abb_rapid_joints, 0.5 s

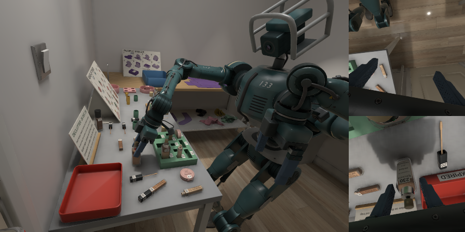R joints 97 4 -111 69 80 -64 72, 600 12 872, 42 -1 -91, 2 100 0, 50. L joints 122 81 -95 127 111 -108 29, 310 330 1038, 0 0 -100, 34 94 0, 110. Torso joints 335. Base. Camera 669 584 1305, -31 -85 -43, -95 29 11
T_ROB_R: MoveAbsJ [97.3,4.0,-111.4,69.2,80.1,-63.7,72.0], vmax, fine, tool0;
T_ROB_R: g_MoveTo 49.7;
T_ROB_L: MoveAbsJ [121.8,80.8,-94.6,126.6,110.9,-108.1,29.0], vmax, fine, tool0;
T_ROB_L: g_MoveTo 110.0;
Set_torso [335.0];
Set_base [0.0,0.0,0.0];

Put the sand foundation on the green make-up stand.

T_ROB_R: MoveAbsJ [96.5,3.9,-111.7,69.0,79.5,-63.2,72.2], vmax, fine, tool0;
T_ROB_R: g_MoveTo 27.7;
Set_base [0.0,-0.2,0.0];
